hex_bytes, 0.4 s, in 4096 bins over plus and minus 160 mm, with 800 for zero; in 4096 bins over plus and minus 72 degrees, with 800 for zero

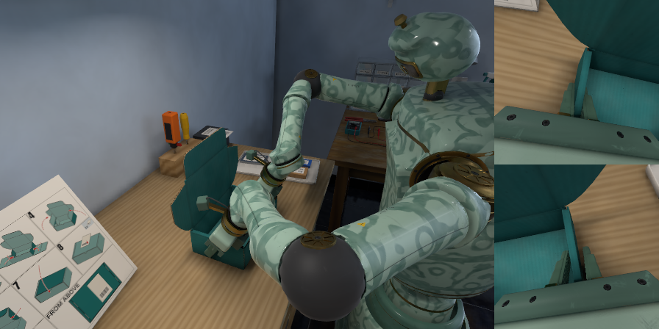R 4 548 738, -46 85 25, 40 -6 91, 24. L -93 547 540, -48 85 21, 42 1 91, 9. Base. Camera 576, -1 49 87, 100 1 0

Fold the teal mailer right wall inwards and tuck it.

8297DC7C58577FB83AD8E800800800800800800F5C800800800
